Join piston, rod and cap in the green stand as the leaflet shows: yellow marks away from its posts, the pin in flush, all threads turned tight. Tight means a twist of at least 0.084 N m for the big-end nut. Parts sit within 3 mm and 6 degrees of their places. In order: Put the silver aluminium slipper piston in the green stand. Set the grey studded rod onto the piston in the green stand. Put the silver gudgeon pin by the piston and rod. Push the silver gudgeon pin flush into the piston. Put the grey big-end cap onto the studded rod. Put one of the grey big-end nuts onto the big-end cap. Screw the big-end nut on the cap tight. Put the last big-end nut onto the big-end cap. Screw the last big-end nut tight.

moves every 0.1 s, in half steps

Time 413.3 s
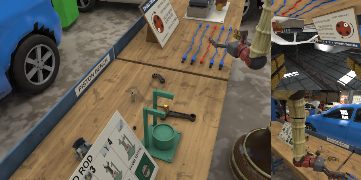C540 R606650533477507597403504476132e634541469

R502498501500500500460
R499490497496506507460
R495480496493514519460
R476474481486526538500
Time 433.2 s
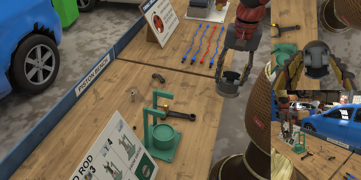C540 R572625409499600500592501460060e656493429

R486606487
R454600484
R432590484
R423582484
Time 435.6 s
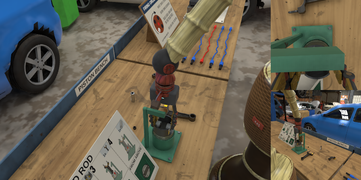C540 R517670405501600500592500460060e588524418

R500504500
hold
R500494500499500502500
hold
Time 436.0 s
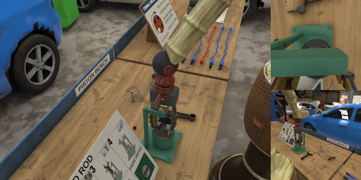C540 R517672405500600500592500460060e587524418

R500496500499500502518
R500496500500500500500
hold
R500498500
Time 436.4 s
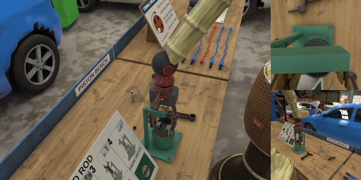C540 R517671405501600500592500460065e587524418

hold
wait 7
R504496502
hold
hold
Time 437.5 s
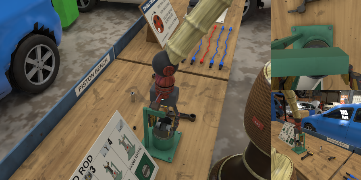C540 R517672405500600500592500460078e587524418

hold
R502490501
R502480501
R508460497
R521448495
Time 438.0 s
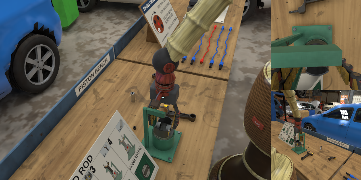C540 R517668405500600500592500460078e590522418

R546460483
R568482471
R579496466
R581498466498498499472
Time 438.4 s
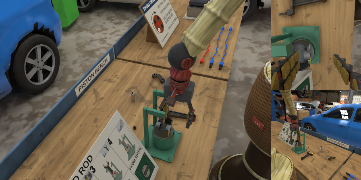C540 R530663399500600500592500460078e599515416

R595500480495484496500
R604500498492468494500
R595502524489456495500
R575506546486448493500
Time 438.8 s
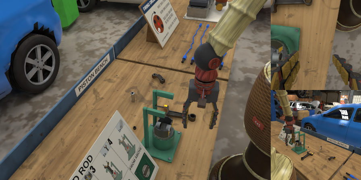C540 R550663398502600496598497480075e610510417

R548510561487442491500
R525514572487440491500
R504518582485438490500
R491520591484436492500
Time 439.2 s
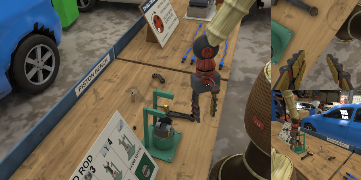C540 R557666411510599489598492519050e608512426

R474524599484430492500
R459530602486428493500
R443534597486428493500
R433538587486430493500
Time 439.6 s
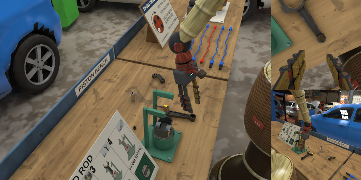C540 R548673434525595484570493571050e593522438

R424542568487434496500
R426544546488442496500
R442534523493458496500
R462524506498474499500
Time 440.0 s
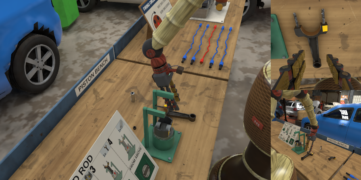C540 R533683445536592487535500593050e576538443

R483510498501488503500
R496500498501496503500
hold
hold
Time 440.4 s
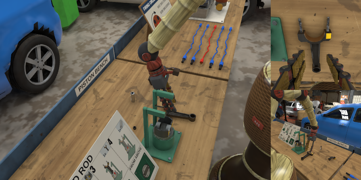C540 R530685445536592489530500595050e574541443

hold
hold
R502496496
hold
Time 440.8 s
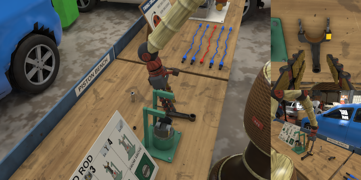C540 R530685445536593489530500595050e574541443

R502496496
hold
hold
hold
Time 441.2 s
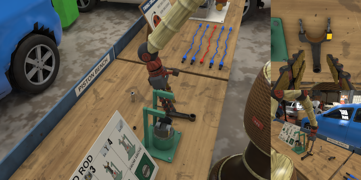C540 R530685444536593489530500595050e574541442

R513522495
R524546492
R524548492499500502500
R516532495499500502466
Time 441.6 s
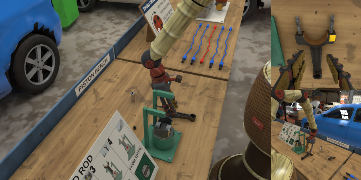C540 R533693443536593488530500595050e573544442

R515522496
R511518496
R506508496
hold
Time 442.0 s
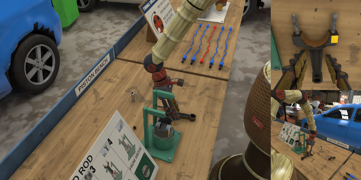C540 R535697443536593488530500595040e572547442

hold
hold
hold
hold
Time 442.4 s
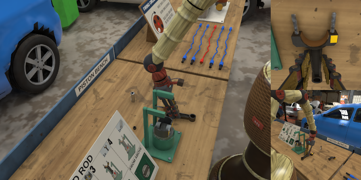C540 R535697443536593488530500595025e572547442

hold
hold
hold
R504496502
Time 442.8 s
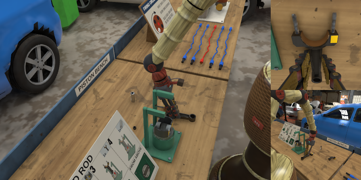C540 R535697443536593488530501595025e572547442

hold
R503496499
hold
hold
R503490499
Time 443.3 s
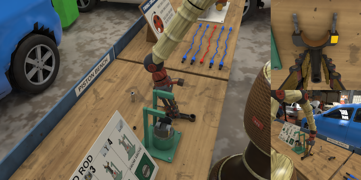C540 R535697443536593488530501595025e572547443

R503478499
R501454498
R505436498501502503500
R524432496499510511500e549444500
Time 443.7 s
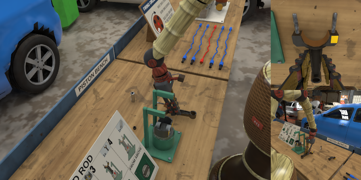C540 R535689443535593488531500595025e576541442

R546440493496516518500e568434502
R555446487497520523500e580432499
R548448479500520527500
R541450471502516528500
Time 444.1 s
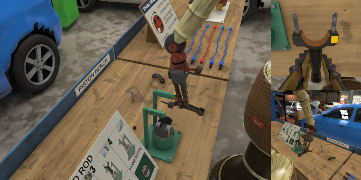C540 R545678440516597484543508590025e594524441

R534450468504514529500
R531448464507512530500
R529448459508510533500
R525444454511506537500
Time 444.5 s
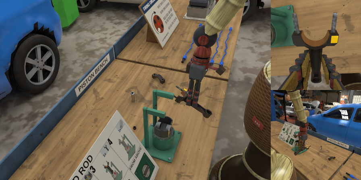C540 R552668432490599488548515586025e616512434

R521446452513502537500
R515456461512500530500
R508468470507500521500
R499476475504498515500
